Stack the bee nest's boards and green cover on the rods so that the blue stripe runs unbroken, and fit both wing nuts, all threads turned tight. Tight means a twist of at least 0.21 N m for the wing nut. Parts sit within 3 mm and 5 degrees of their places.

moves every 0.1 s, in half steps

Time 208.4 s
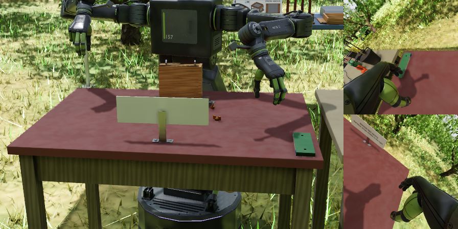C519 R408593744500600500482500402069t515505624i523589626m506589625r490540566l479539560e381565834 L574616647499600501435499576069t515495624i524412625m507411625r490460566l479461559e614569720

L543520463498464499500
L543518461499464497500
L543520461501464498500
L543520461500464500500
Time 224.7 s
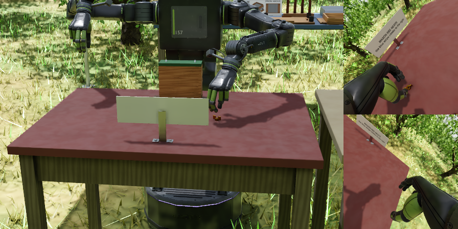C519 R406593755500600500484500401069t515505624i523589626m506589625r490540566l479539560e385568847 L534634681500600500559500581027t515474624i523432625m506432625r490460566l479460559e606582752

L503510504500504500500
L506524505500508500500
L507532504500506500500
L505532503
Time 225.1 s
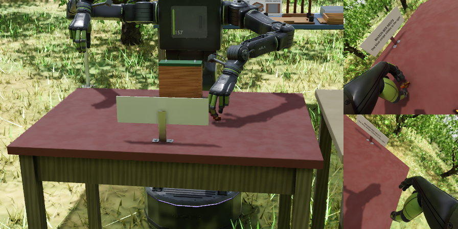C519 R406593755500600500484500401069t515505624i523589626m506589625r490540566l479539560e385568847 L535640682500600500562500579027t515474624i523432625m506432625r490460566l479460559e606584752

L502526501
L502518501
L501508503
R502498501500502500500
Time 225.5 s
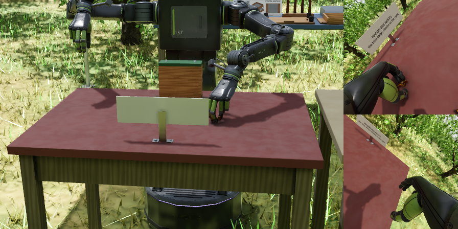C519 R406593755500600500483500401069t515505624i523589626m506589625r490540566l479539560e385568847 L535644681500600500562500579027t515474624i523432625m506432625r490460566l479460559e606586753

hold
hold
L500494500t500496500i500504500m500504500
L500492500
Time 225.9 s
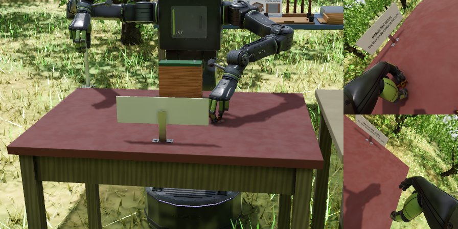C519 R406593755500600500483500402069t515505624i523589626m506589625r490540566l479539560e385568847 L534643681500600500562500579023t515472624i524434625m506434625r490460566l479460559e605586753

L500492500i500504500m500504500
Lt500497500i500504500m500504500
Lt500497500i500504500m500504500
Lt500497500i500504500m500504500
